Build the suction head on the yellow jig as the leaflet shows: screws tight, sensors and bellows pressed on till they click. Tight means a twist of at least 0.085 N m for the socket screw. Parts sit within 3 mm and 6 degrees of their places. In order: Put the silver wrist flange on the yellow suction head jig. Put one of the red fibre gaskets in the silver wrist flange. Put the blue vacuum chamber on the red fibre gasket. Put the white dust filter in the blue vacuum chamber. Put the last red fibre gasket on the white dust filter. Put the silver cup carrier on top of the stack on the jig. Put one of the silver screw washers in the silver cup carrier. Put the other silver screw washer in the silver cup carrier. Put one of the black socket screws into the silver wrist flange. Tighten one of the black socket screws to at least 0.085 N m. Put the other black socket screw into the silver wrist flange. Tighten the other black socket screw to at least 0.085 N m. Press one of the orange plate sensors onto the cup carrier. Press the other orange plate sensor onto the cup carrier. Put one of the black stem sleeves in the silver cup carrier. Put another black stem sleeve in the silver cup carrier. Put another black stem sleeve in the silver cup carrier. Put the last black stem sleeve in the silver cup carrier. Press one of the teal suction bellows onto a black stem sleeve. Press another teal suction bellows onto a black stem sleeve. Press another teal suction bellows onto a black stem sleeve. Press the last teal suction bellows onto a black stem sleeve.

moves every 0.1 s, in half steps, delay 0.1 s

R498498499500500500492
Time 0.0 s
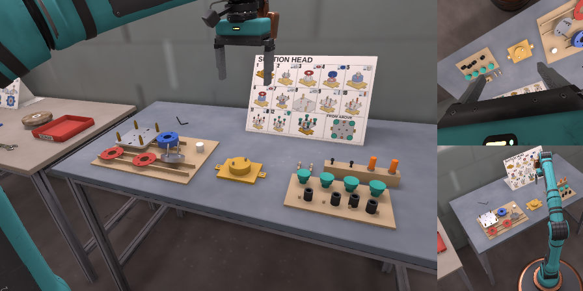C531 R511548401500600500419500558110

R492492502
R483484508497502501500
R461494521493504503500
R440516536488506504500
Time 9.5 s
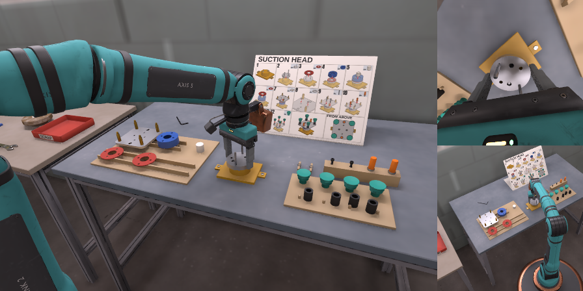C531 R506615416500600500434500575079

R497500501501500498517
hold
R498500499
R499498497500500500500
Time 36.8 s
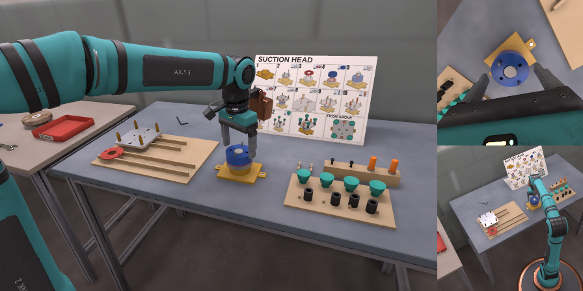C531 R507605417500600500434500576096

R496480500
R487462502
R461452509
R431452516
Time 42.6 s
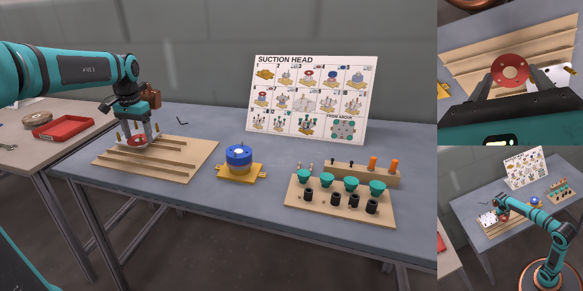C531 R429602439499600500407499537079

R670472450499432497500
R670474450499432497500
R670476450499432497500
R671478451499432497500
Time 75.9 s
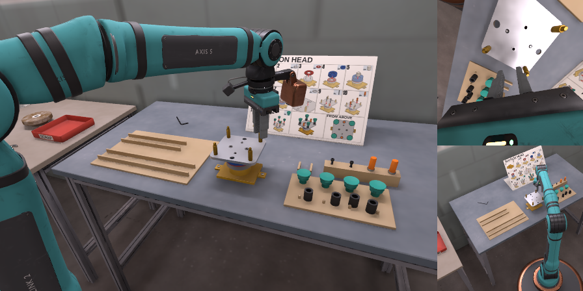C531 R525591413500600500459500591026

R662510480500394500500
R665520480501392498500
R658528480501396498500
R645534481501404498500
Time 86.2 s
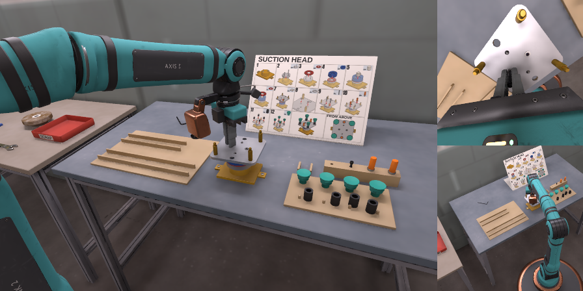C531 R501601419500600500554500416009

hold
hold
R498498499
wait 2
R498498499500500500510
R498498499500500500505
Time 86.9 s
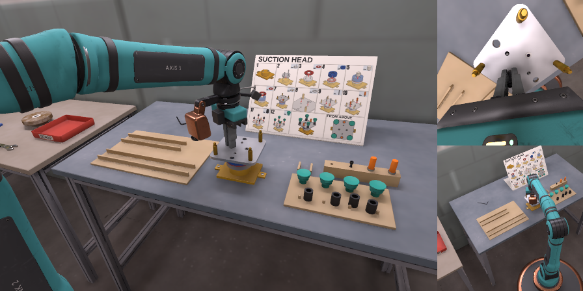C531 R501602419500600500554500416009

hold
hold
R498496499
R499492497
R499490497
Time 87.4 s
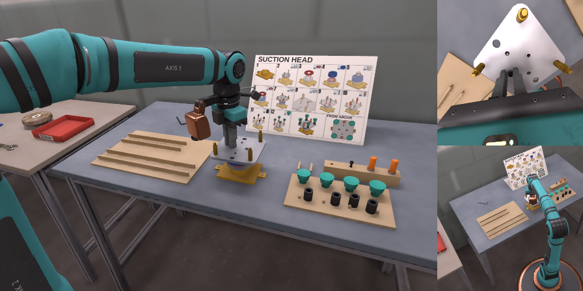C531 R501602419500600500554500416014

hold
hold
hold
R498498499500500500486
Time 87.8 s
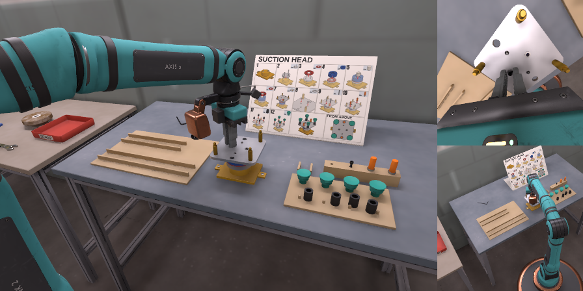C531 R501601419500600500554500416014

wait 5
R498500499
hold
hold
R498500499500546500500
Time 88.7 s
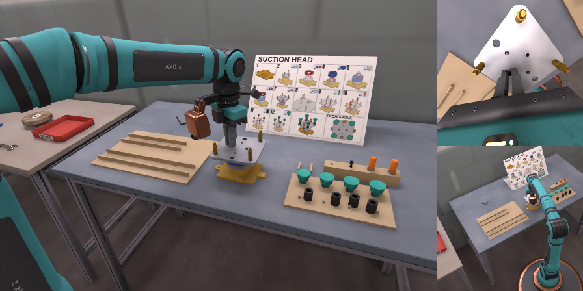C531 R501601419500600500554500416009

R498500499500592500500
R498500499500630500500
R498500499500638500500
R498500499502640501500
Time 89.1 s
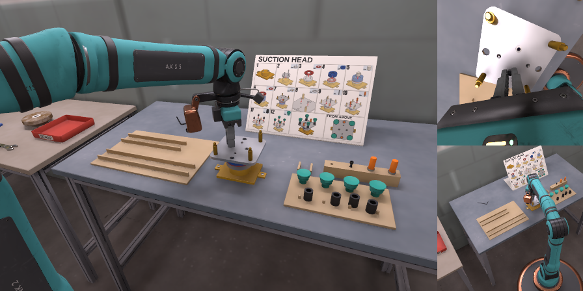C531 R501601419500600499516499401009

R498500499501640498500
R498500499501640498500
R498500499501640498500
R498500499503640499500
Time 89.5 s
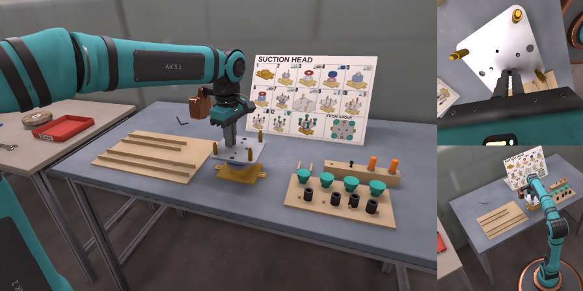C531 R501601419500600499430499428009

R498500499501640498500
R498500499501640498500
R498500499500640500500
R500500500501640498500
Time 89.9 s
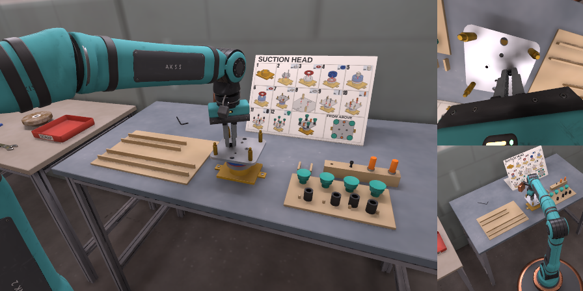C531 R501601419500600500400500503009

R500500500500640500500
R500500500501640498500
R500500500500640500500
R498500499498640499500
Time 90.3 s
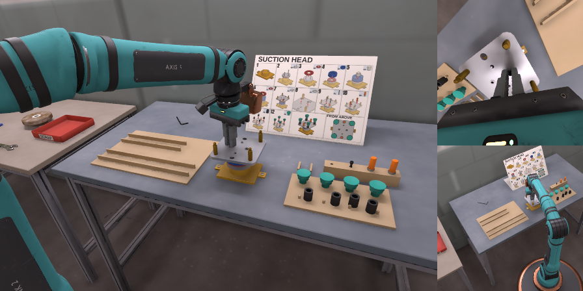C531 R501601419499600500435499576009

R498500499498638499500
R498500499498638499500
R499500497498640499500
R499500497500640500500
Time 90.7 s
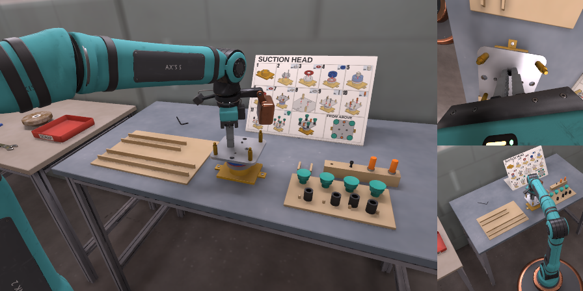C531 R501601419500600500512500599009

R499500497498640499500
R499498497498640499500
R499498497498640499500
R499498497500640500500
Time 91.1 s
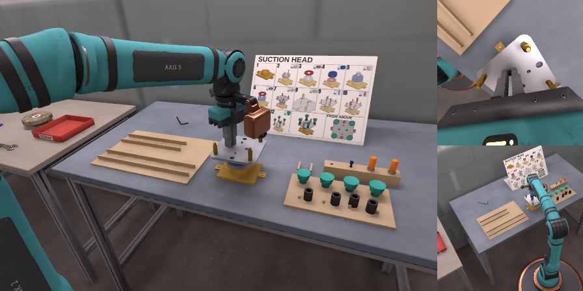C531 R501601419500600500582500558009

R499498497500638500500
R499498497500638500500
R499498497499632502500
R498498499499594502500
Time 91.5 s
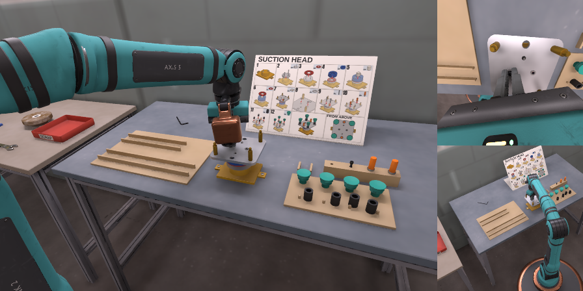C531 R501601419500600500598500479009

hold
R498498499500514500500
hold
hold
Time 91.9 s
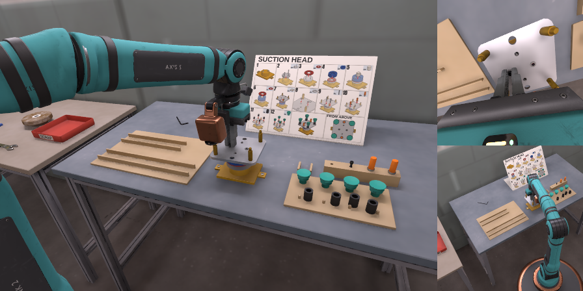C531 R501601419500600500587500450009

R499498497500454500510
R499498497500408500500
R498498499500372500500
R498498499500362500500
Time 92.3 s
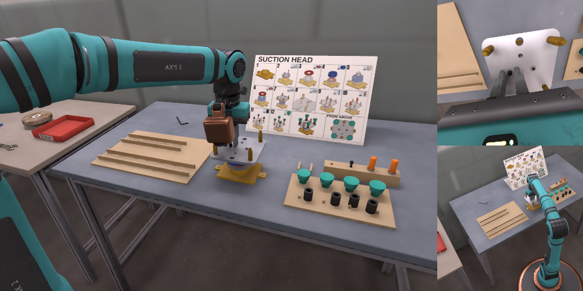C531 R501601419500600500598500479019

R498498499500360500500
R498498499500360500500
R498498499500360500500
R498498499501360498500
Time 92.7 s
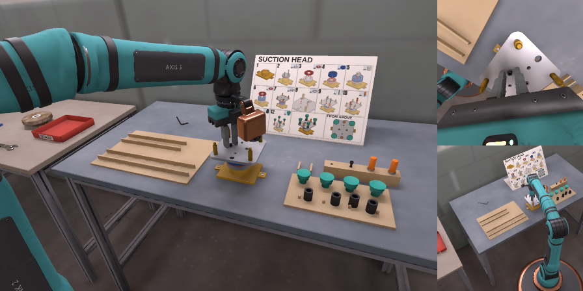C531 R501602419500600500581501558019

R498498499503360499500
R498498499502360501500
R498498499500360500500
R499498497500360500500
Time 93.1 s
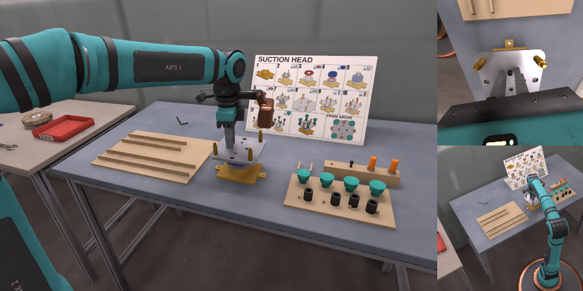C531 R501602419500600500512500599019

R499498497501360498500
R499496497502360501500
R498496499502360501500
R498498499500360500500
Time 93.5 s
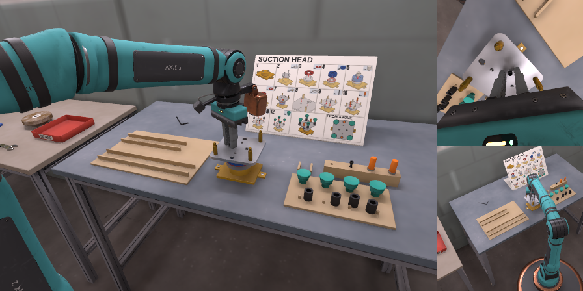C531 R501602419500600500434500575019

R498498499500360500500
R498498499500360500500
R498498499502362501500
R498498499502362501500
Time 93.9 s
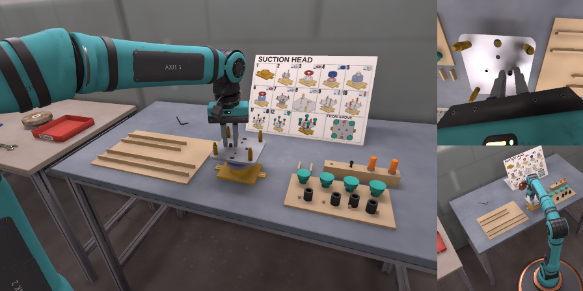C531 R501602419500600500400500502019

R499498497502360501500
R501496498500360500500
R500498500500360500500
R498498499500360500500
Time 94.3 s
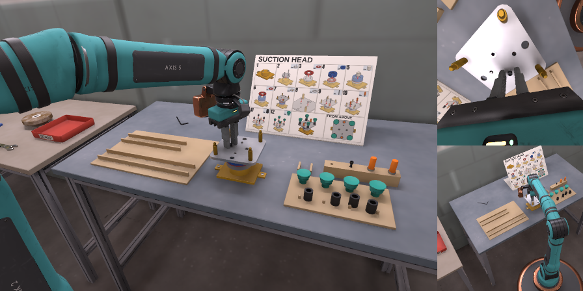C531 R501602419500600500431500427019

R498498499500360500500
R498498499500360500500
R498498499500360500500
R498498499500368500500
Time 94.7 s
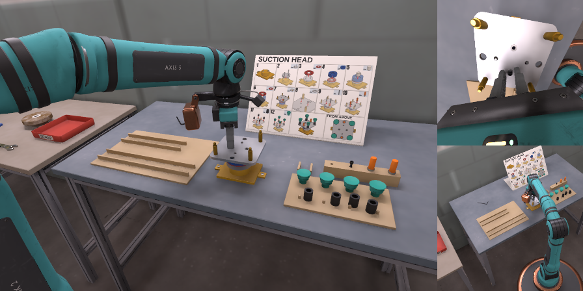C531 R501602419500600501507501400019

R498498499498408499500
R498496499498452499500
hold
hold
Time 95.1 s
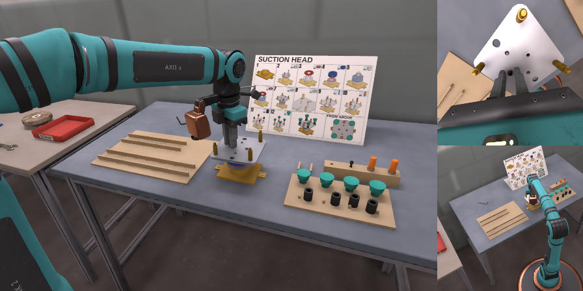C531 R501602419500600500556500417019

R499498497
R499498497500508500481
R499498497500546500500
R498498499500590500500
R498498499500624500500
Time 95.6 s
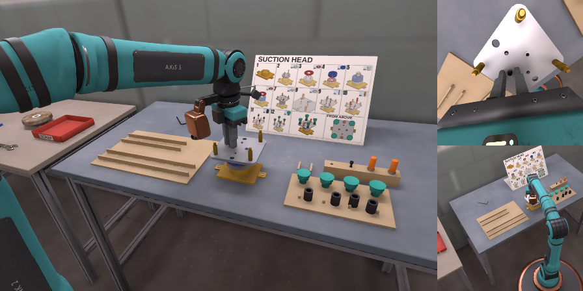C531 R501601419500600500550500414019

R498498499500636500500
R498498499501640498500
R498498499501640498500
R498498499501640498500
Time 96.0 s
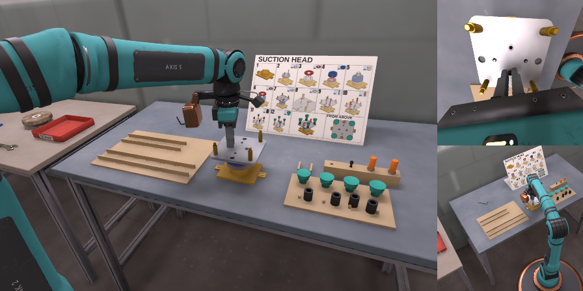C531 R501602419500600499476499403008

R498498499502640501500
R498498499503640499500
R498498499501640498500
R498498499501640498500
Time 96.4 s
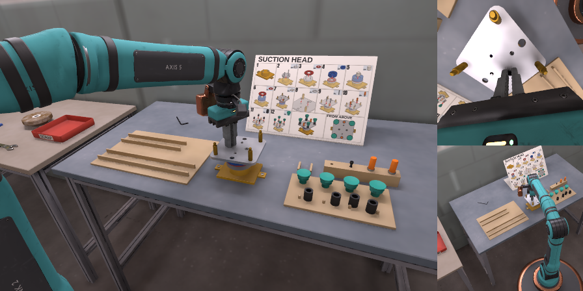C531 R501602419500600500412499452008

R498498499500640500500
R498498499500640500500
R498498499500640500500
R498498499500640500500
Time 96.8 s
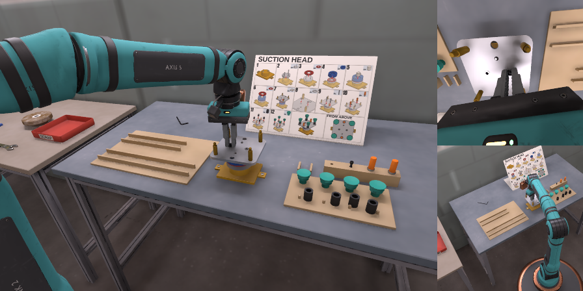C531 R501602419499600500406500533008

R498498499500640500500
R498498499498640499500
R498498499498640499500
R498498499498640499500
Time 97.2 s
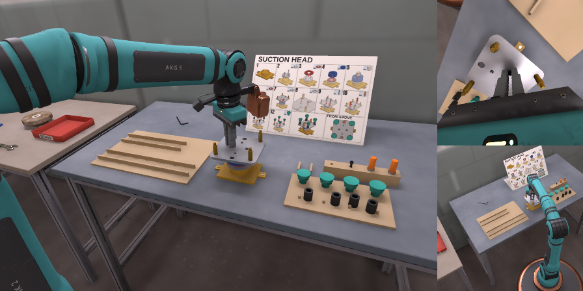C531 R501602419499600500461499592008

R498498499500638500500
R498498499500638500500
R498498499500640500500
R498496499500640500500
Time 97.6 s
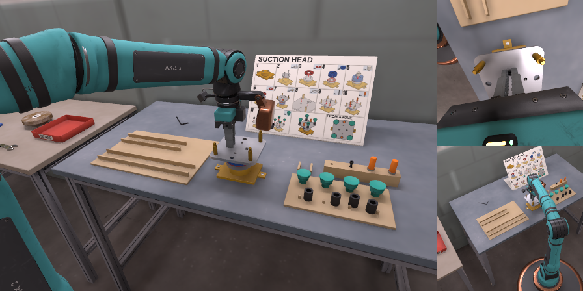C531 R501602419500600500532500595008

R498496499500640500500
R498496499500640500500
R498496499499640502500
R498496499499640502500
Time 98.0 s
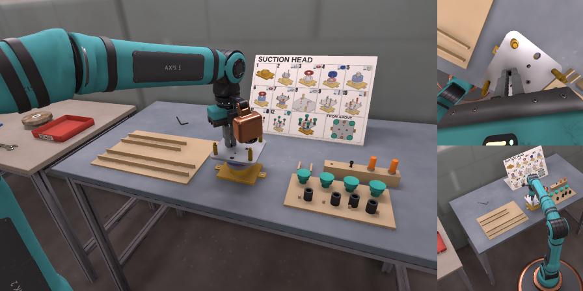C531 R501602419500600500595500530008

R498496499499632502500
R498496499500594500500
hold
hold
